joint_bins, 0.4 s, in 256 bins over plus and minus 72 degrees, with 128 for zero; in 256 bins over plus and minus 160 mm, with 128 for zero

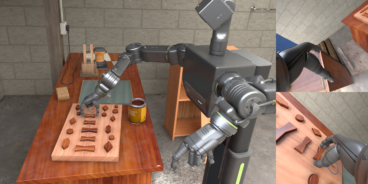R joints 75 54 -89 111 40 -73 81, 542 -223 44, 0 0 -100, 97 -25 0, 50, tips 13 7 105, 20 70 105, 6 71 106, -9 36 48, -19 35 43. L joints 46 127 -40 124 112 -50 9, 353 446 272, 0 0 -100, -100 0 0, 81, tips 13 11 103, 20 -89 104, 5 -90 105, -8 -34 56, -18 -33 50. Torso joints 790. Base. Camera 640 907 720, -25 -86 -44, -96 26 4

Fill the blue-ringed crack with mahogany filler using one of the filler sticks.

130 129 130 129 131 125 126 158 128 129 128 128 128 128 128 128 128 128 127 131 128 127 132 128 128 128 128 128 128 128 255 128 128 128 128 128 128 128 128 128 128 128 128 128 128 128 128 128 128 128
